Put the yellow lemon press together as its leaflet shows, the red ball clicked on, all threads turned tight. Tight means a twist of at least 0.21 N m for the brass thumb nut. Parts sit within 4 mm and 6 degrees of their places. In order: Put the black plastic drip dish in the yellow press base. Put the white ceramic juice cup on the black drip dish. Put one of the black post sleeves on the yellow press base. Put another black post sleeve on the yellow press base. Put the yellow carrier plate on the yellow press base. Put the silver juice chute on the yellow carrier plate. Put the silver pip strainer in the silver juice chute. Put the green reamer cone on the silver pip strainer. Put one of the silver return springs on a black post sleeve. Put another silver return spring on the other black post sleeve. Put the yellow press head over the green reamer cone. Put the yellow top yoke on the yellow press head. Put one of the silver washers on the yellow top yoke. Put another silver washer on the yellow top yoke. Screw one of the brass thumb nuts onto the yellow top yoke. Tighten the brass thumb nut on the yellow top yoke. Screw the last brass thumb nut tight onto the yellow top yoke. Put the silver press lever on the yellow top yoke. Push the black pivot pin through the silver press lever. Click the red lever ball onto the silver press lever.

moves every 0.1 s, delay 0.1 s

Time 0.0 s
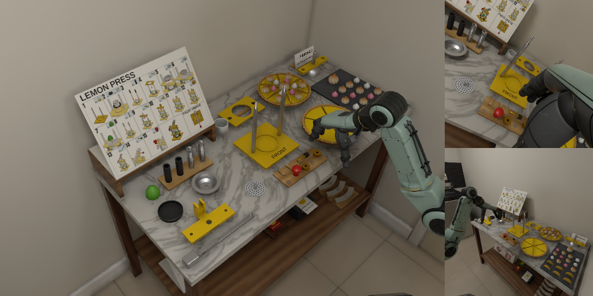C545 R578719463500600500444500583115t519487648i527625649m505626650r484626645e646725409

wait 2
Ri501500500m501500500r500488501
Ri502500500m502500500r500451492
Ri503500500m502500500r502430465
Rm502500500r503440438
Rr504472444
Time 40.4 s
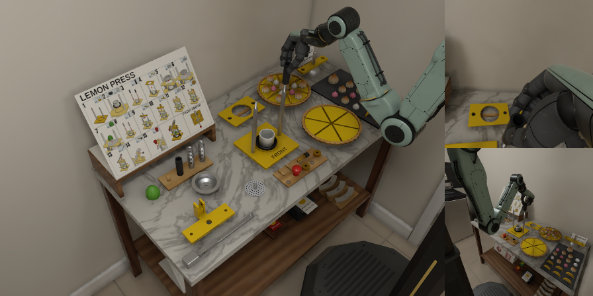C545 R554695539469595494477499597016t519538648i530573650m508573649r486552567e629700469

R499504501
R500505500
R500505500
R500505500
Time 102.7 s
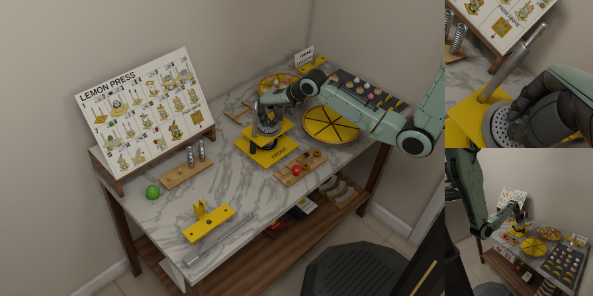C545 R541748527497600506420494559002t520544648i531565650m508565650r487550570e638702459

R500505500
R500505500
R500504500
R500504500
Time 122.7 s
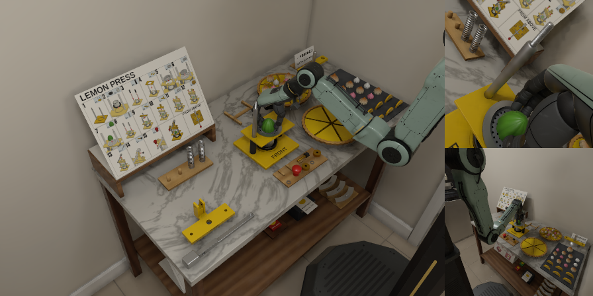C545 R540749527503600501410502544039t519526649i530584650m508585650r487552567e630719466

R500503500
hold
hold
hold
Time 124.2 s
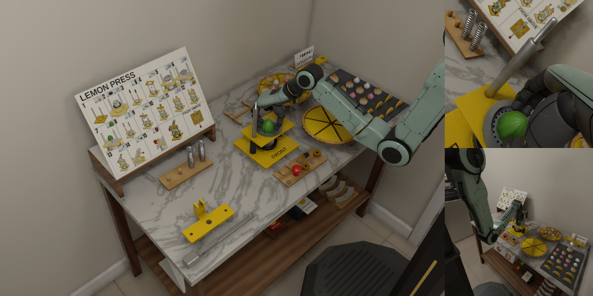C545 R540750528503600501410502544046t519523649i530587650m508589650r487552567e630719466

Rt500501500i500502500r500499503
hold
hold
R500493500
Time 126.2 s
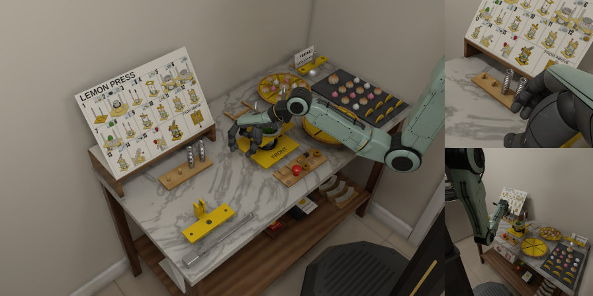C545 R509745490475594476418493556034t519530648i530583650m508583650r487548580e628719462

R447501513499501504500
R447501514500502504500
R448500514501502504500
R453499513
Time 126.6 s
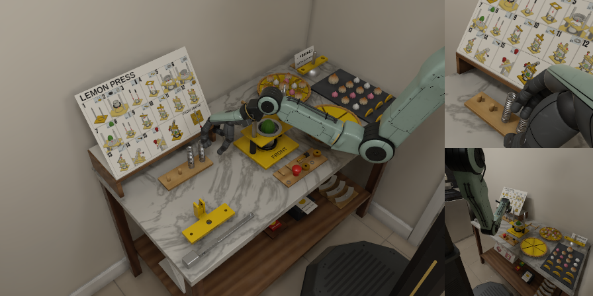C545 R486746496470592475419489558034t519530648i530583650m508583650r487548580e609714468

R459499512501501503500
R469500509
R481500507501501502500
R491499504
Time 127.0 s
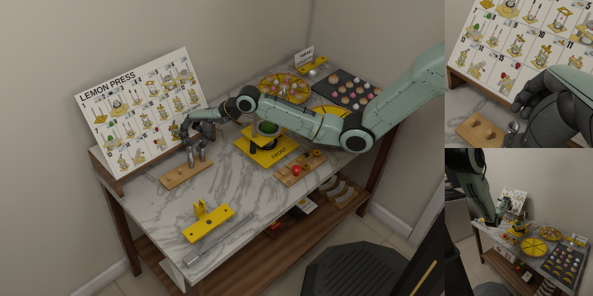C545 R472746499468591476420487558034t519530648i530583650m508583650r487548580e598708471

hold
R500500501
hold
hold
hold
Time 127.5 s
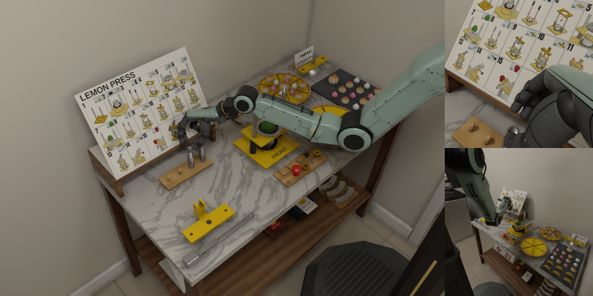C545 R471746500467591476420486559034t519530648i530583650m508583650r487548580e597708471

R500505500
R500510500
R500515500
R500517500
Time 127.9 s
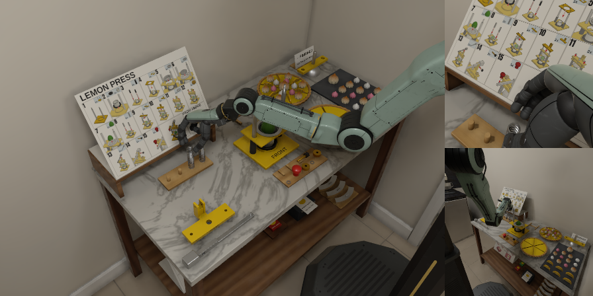C545 R471751500467591476420486559034t519530648i530583650m508583650r487548580e598708471

R500516500
R500512500
R501506500
hold
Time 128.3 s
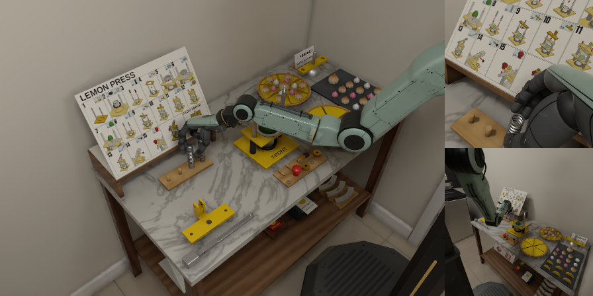C545 R471755500467591476420486559034t519530648i530583650m508583650r487548580e598708471

hold
Rt500501500i500498500m500499500
Rt500505500i500495500m500495500
Rt500508500i500491500m500492500
Rt500510500i500489500m500490500
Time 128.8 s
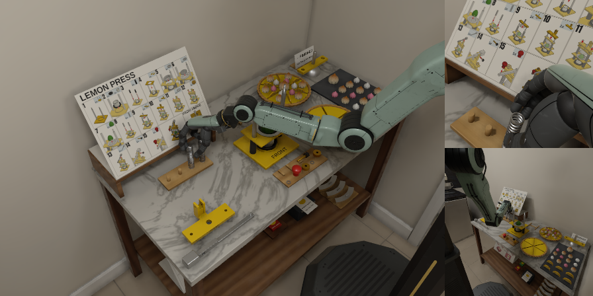C545 R471755500467591476420486559028t520533649i530579650m508580650r487548580e598708471

Rt500506500i500494500m500495500
Rt500498500i500499500m500495500
Rt500503499i500497499m500499499
Rt501511497i499493498m500496498r500500497
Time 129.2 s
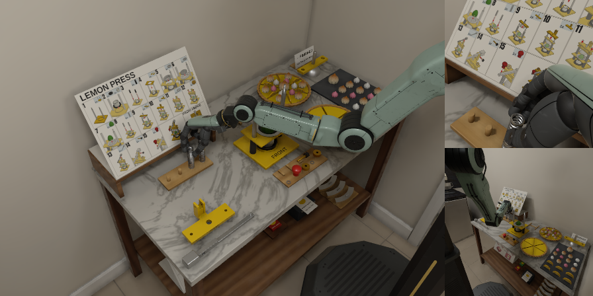C545 R471755500467591476420486559018t519536649i531573650m508573650r487548580e598708471

Rt502517495i499492497m499495497r500500496
Rt501513496i499494498m499496498
Ri499493498m500495498r500500496
Rt501512497
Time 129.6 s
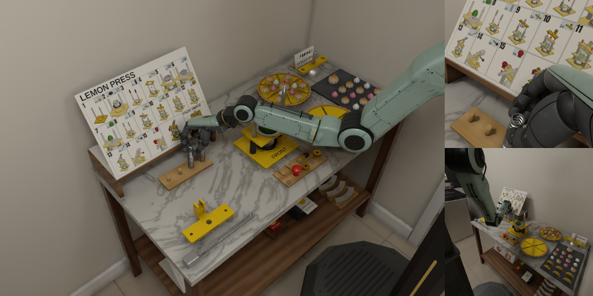C545 R471755500467591476420486559015t519539648i531572650m508573649r487549576e598708471

Ri499492498m500494498r500500497
Rt502513497r500501497
hold
Rr500501497
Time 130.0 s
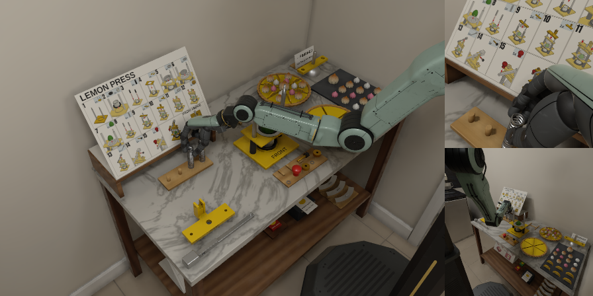C545 R471755500467591476420486559014t519538649i532572650m508573649r487549571e598708471

Rr500501497
R500499500t502514496i498492497
R500493500r500501498
R500485500r500501498
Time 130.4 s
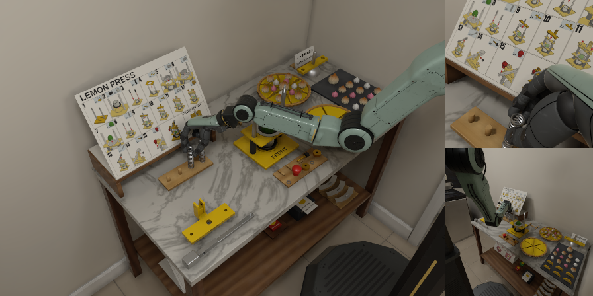C545 R471755500467591476420486559014t519538649i531572650m508572649r487550569e598708471

R500474500t502515496
R501466501t502515495
R509462503499499499500t502516495i498491498m500493498
R519462505498499497500t502517494i498491497m500493497
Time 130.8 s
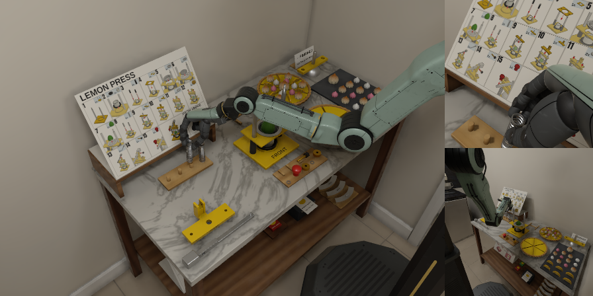C545 R473740500467591476420487558014t519539648i531572650m508573649r487551567e598708472

R530464507498498496500i498490497
R539467509498497495500t502517495
R543468510498497495500
R542468510498498495500
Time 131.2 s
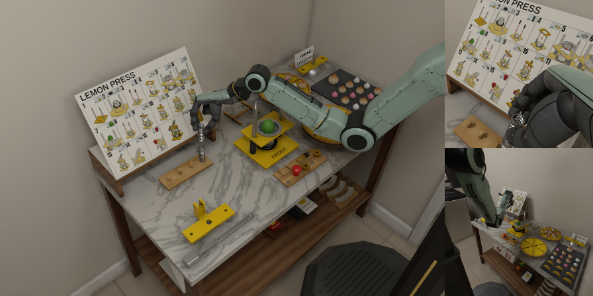C545 R486727503472592473418492557014t519539648i531572650m508572649r487551567e603710473

R541467511499498496500
R540466512499498497500
R540465512500499498500
R539464513502500500500
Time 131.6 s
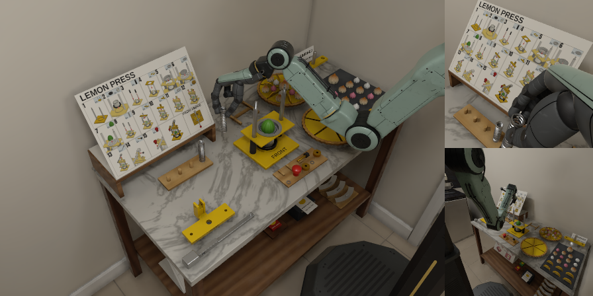C545 R504712508476593472417495555014t519539648i531572650m508572649r487551567e607711476

R538463513503501501500
R537463513504502502500
R533465513504502503500
R528471512503501503500
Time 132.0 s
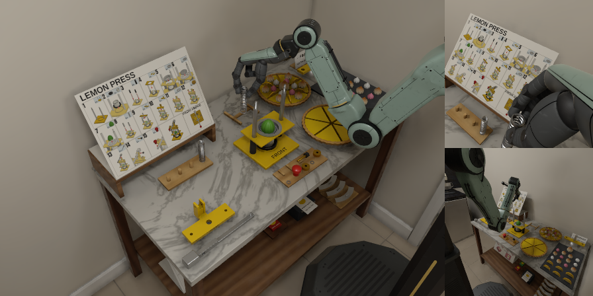C545 R520696513472593478419489557014t519539648i531572650m508572649r487551567e610712480

R520485508502500502500
R511499505501500501500
R504504502
hold
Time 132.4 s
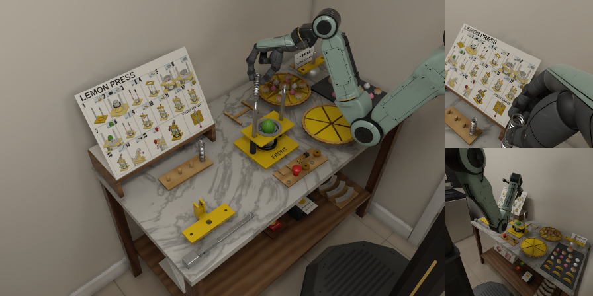C545 R528691516468593481420484558014t519539648i531572650m508572649r487551567e613712480

hold
hold
hold
R500500501499500498500
R499500501497500497500
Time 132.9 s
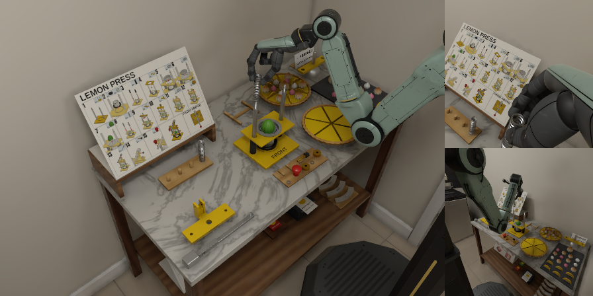C545 R528691516469593481420485558014t519539648i531572650m508572649r487551567e612712481

R499501502496501498500
R499502502497501498500
R500503500
R500504499
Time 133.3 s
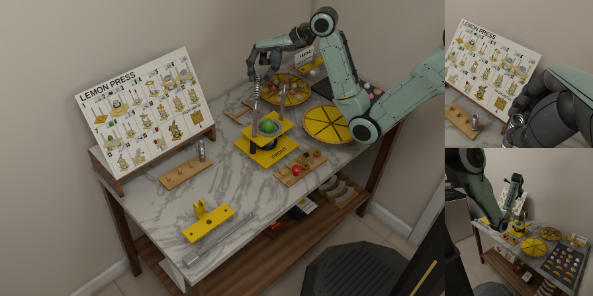C545 R527692517472593477420491559014t519539648i531572650m508572649r487551567e611711482

R500506499
R500506500
R500505500
R500505500
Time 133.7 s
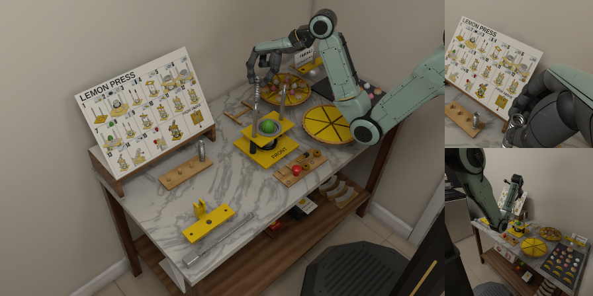C545 R527695517472593477420491559014t519539648i531572650m508572649r487551567e612712481

R500505500
R500505500
R501506500
R501506500
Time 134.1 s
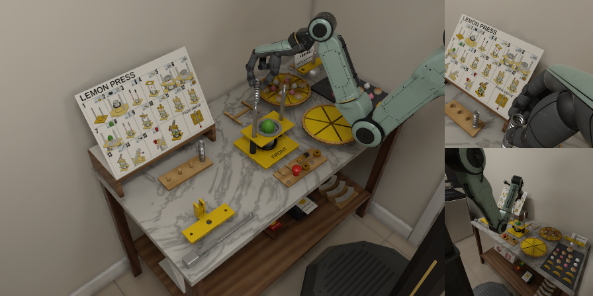C545 R527697517472593477420491559014t519539648i531572650m508572649r487551567e614713480

R500505500
R500505500
R500505500
R500505500
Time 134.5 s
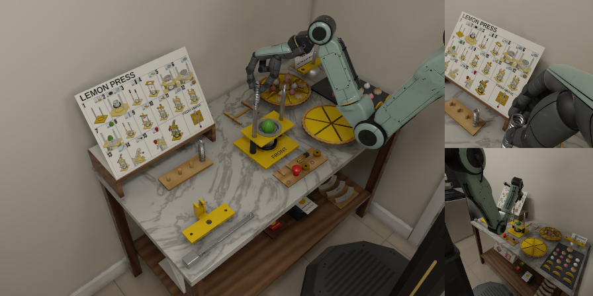C545 R527699517472593477420491559014t519539648i531572650m508572649r487551567e615714479

R500505500
R500505500
R500504500
R500503500
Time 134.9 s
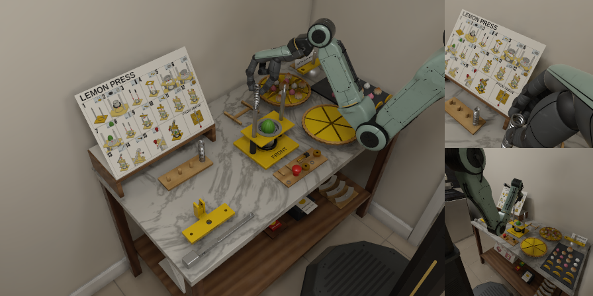C545 R527702517472593477420491559014t519539648i531572650m508572649r487551567e616714477

R500502500
hold
hold
hold
R500506500
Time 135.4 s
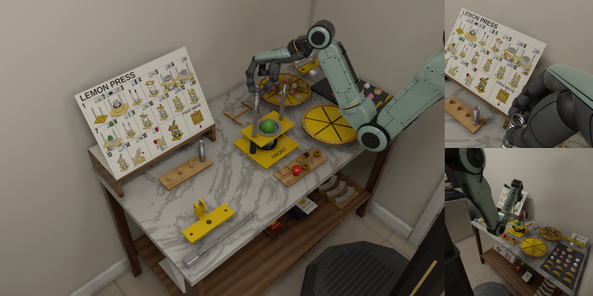C545 R527702517472593477420491559014t519539648i531572650m508572649r487551567e617714477

R500513500
R501522500
R501529500
R500534500
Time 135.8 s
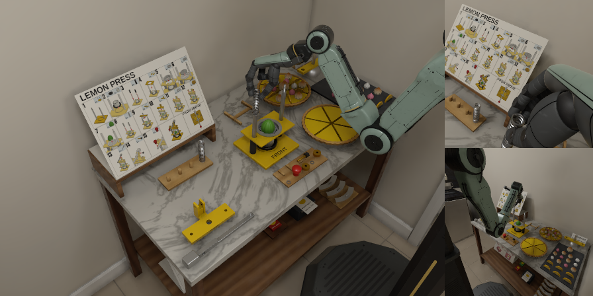C545 R528710517472593477420491559014t519539648i531572650m508572649r487551567e622716473

R500535500
R501534499
R501532500500500501500
R500526500
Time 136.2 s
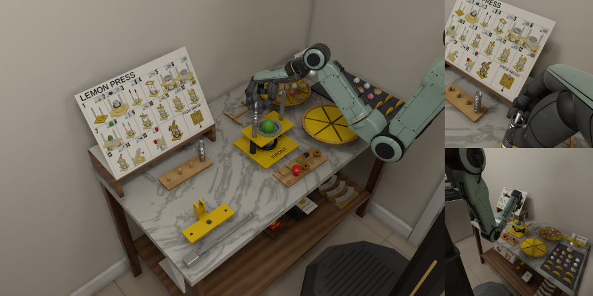C545 R527725517472593476419491559014t519539648i531572650m508572649r487551567e628718468

R500519500500500500500t503518495m499494498
R500512500
R500507500
hold
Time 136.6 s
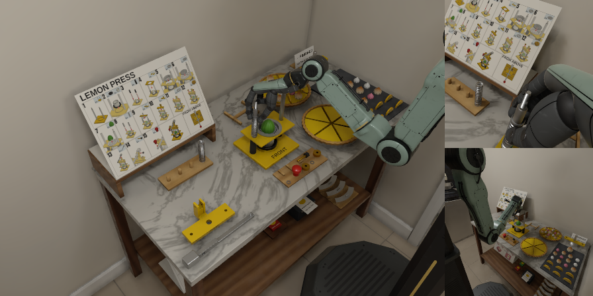C545 R527733517472593476419491558014t520539649i531572650m508572650r487551567e630719466

R500500500
R500500500
hold
Rt502513496i499492497m500495498
Rt501504499i500497499m500498499
